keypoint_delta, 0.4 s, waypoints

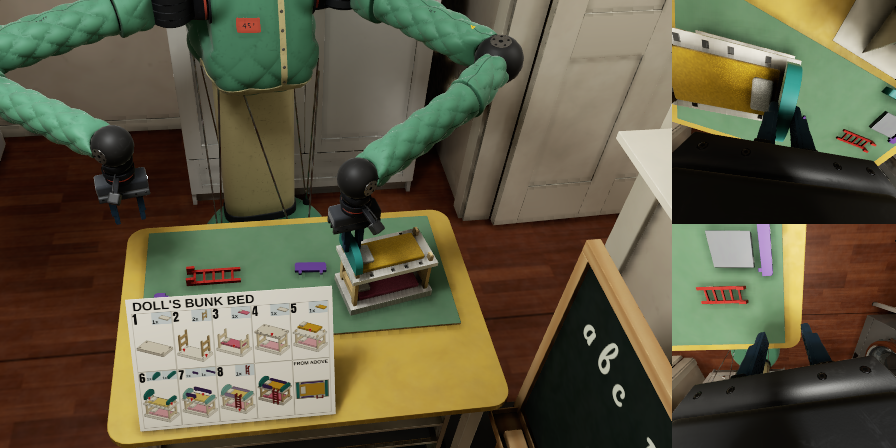R -436 1130 1124, 0 100 0, -95 0 -33, 47. L 84 1159 1077, 0 100 0, -95 0 -32, 18. Base. Camera 1360, 3 71 70, 100 -4 0

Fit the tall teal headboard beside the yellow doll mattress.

R500500500 L501510500507501504489501498 B500500500
